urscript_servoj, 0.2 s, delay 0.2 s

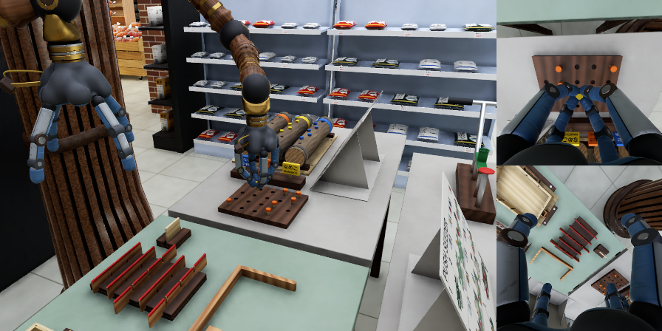R joints 91 60 -102 125 59 -97 -55, 474 -423 339, 0 0 -100, 0 100 0, 195, tips 0 -110 179, 109 0 179, 0 109 179, -109 0 179. L joints 30 41 -93 80 41 -80 102, 613 34 101, 1 0 -100, -69 -73 0, 10, tips 0 15 179, 14 0 179, 0 -15 179, -15 0 178. Torso joints 643. Base. Camera 1100 -882 621, -45 79 -41, 87 48 -2
servoj([1.5968, 1.0542, -1.7882, 2.1827, 1.0264, -1.7001, -0.9634]) # right
rq_move(0) # right
set_thumb([0.000, -0.110, 0.179]) # right
set_index([0.109, 0.000, 0.179]) # right
set_middle([0.000, 0.109, 0.179]) # right
set_ring([-0.109, 0.000, 0.179]) # right
servoj([0.5292, 0.7218, -1.6233, 1.3995, 0.7239, -1.3947, 1.7836]) # left
rq_move(242) # left
set_thumb([0.000, 0.015, 0.179]) # left
set_index([0.014, 0.000, 0.179]) # left
set_middle([0.000, -0.015, 0.179]) # left
set_ring([-0.015, 0.000, 0.178]) # left
set_torso([0.643])
set_base([0.000, 0.000, 0.0000])

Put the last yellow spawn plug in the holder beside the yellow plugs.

servoj([1.5965, 1.0550, -1.7869, 2.1812, 1.0275, -1.7002, -0.9649]) # right
servoj([0.8199, 0.7468, -1.7422, 1.6209, 0.7344, -1.4873, 1.7280]) # left
rq_move(255) # left
set_thumb([0.000, 0.006, 0.174]) # left
set_index([0.003, 0.000, 0.172]) # left
set_middle([0.000, -0.002, 0.171]) # left
set_ring([-0.005, 0.000, 0.173]) # left
set_base([0.000, 0.000, -0.0004])
